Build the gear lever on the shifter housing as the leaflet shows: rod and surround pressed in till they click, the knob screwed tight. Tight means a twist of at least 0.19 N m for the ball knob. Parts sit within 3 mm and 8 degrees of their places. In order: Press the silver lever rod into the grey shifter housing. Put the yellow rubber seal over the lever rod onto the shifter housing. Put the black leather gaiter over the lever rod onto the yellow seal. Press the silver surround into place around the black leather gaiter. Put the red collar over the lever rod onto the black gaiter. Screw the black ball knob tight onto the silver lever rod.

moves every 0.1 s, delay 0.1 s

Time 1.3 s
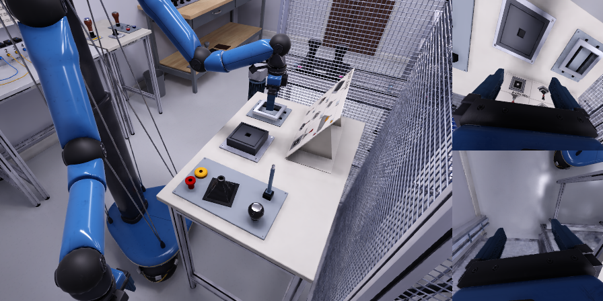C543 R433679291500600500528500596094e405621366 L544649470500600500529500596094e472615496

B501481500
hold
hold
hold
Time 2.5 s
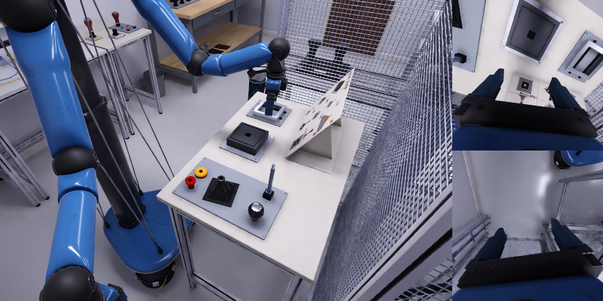C543 R432678287500600500528500596094e404621361 L543649465500600500529500596094e471615491

R520496523500497498460 L506510525498502495500
R528495532500496497460 L509515536497503493500
R533494538500495496460 L511518544496504492500
R536493542500495496467 L511519548496504492500
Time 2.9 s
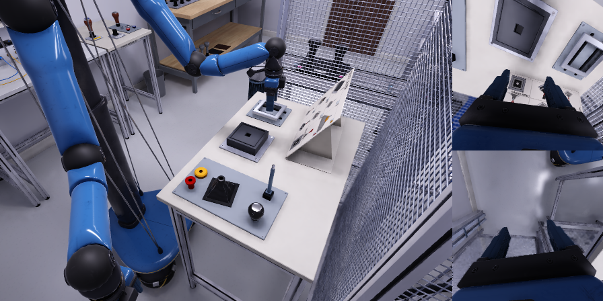C543 R444676299504600500523499597063e405625371 L547655480509599495533501594070e467620500

R536493543500495496500 L512519548496504491500
R536494542500495496500 L512519547497504491500
R536494541500495496500 L511518547497504491500
R536494540500495496500 L511518546496504491500
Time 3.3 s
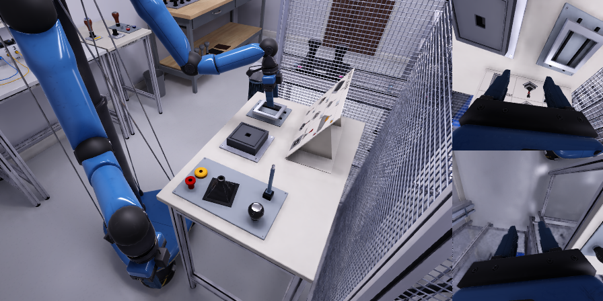C543 R458674316509600499516499599044e406628379 L551663499520597490538502592070e462623507

R535494540500495495500 L511519546496504491500
R536493541500494495500 L511519547497504491500
R537493542500494496500 L511518547497504491500
R536493542501495496500 L511518547496504491500
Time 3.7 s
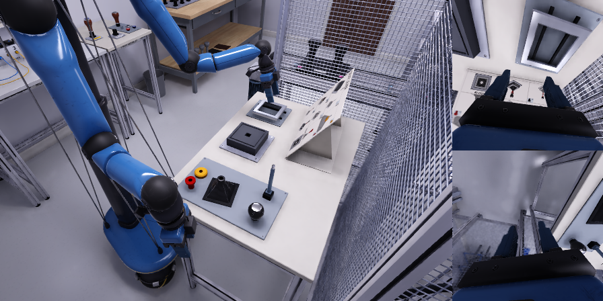C543 R474671334516599500508499600044e408630387 L556671519532593482544502590070e459625516

R535493541501495496500 L511518546496504491500
R536493540500495496500 L510516542497504492500
R536493541500495495500 L509513536498503493500
R536493541500495495500 L506509524499502495500
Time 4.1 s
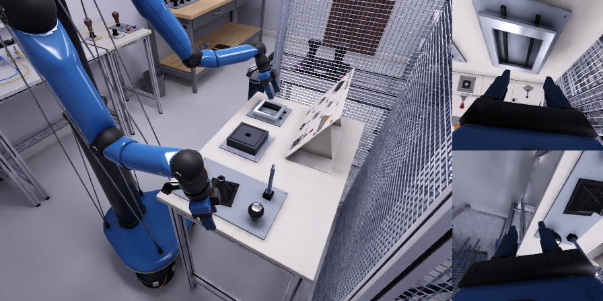C543 R492667355522598501499499600044e412630393 L561679540543587474551501586070e462622527

R536493541500495496500 L503504512
R536494541500495496500 L501501504
R536493540501494496500
R536493540501494495500
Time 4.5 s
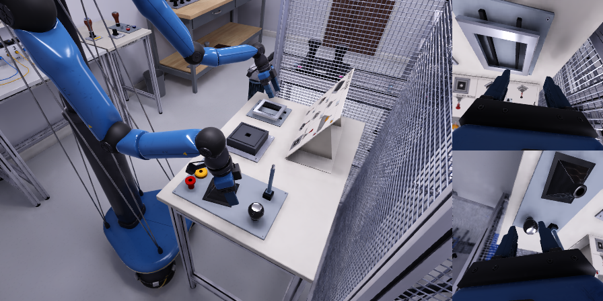C543 R508665373527596503491499600044e419628396 L562681544544586474551500586070e463621529

R535493540500495495500
R532494538500495496500 L499500500499500500500
R529493533500496497500
R519495522500498498500
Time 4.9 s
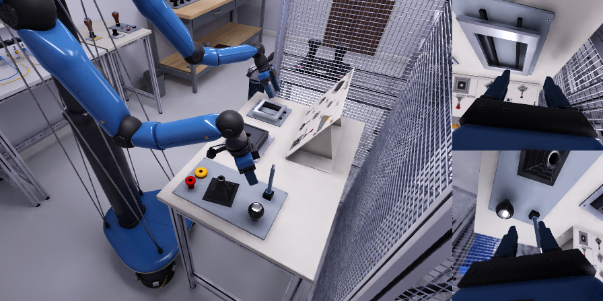C543 R522662389532594505484500599044e427625400 L562681543544586473551501586070e463621529

R510498511500499498500 L500499500
R503499504
hold
hold
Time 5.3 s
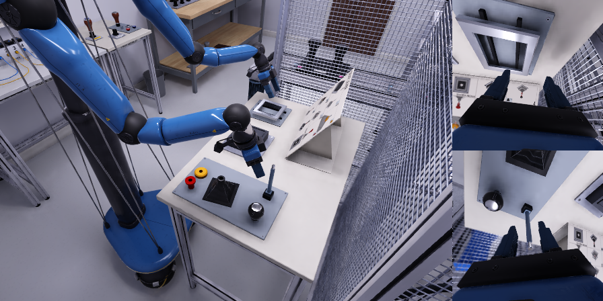C543 R525661392534594505483501599044e428625401 L562681543544586473551501586070e463621529

hold
hold
hold
R508507500
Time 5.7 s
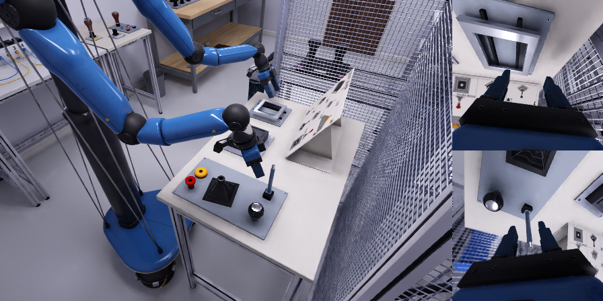C543 R525661392534594505483500599044e428625401 L562681544544586473551501586070e463621529

R517514501
R522517501
R523518502501499500500
R521516503
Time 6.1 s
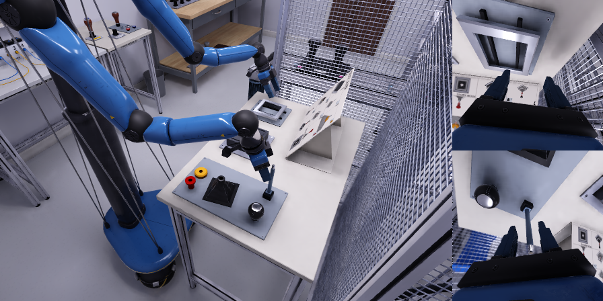C543 R534669393534594506483500599044e435621400 L562681543544586473551500586070e463621529

R518513503500500500500
R512509502
R506504501
R502501501
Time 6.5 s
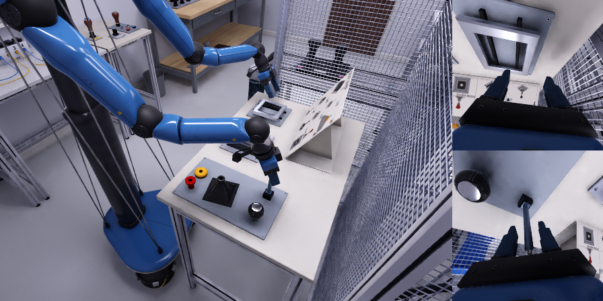C543 R539673394533594506483500599044e440617400 L562681544544586473551501586070e463621529

hold
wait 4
R500499499
hold
hold
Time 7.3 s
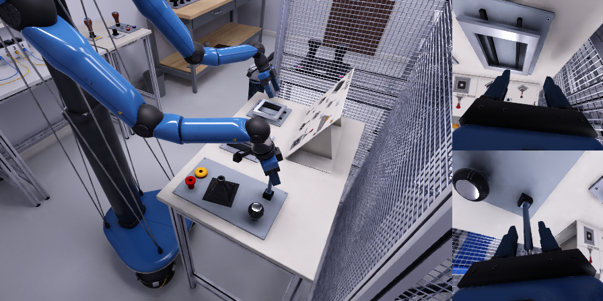C543 R540673394534594506483500599044e441617400 L562681543544586473551501586070e463621529

R499500500
hold
R500500500500500500463
hold
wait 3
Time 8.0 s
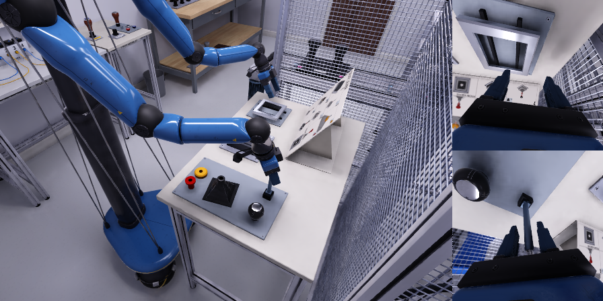C543 R540673394534594506483500599024e441617400 L562681543544586473551501586070e463621529

hold
hold
hold
R499498500
R499487500
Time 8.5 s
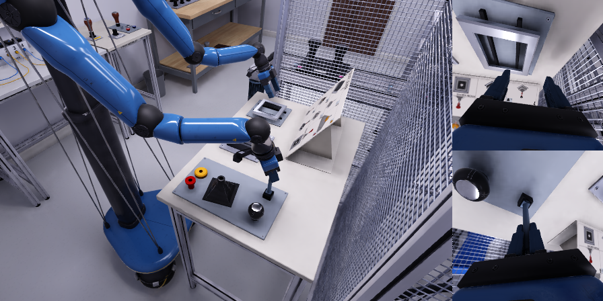C543 R540673394533594506483500599014e441617400 L562681544544586473551501586070e463621529

R499474501
R498466511
R495465524
R493476537
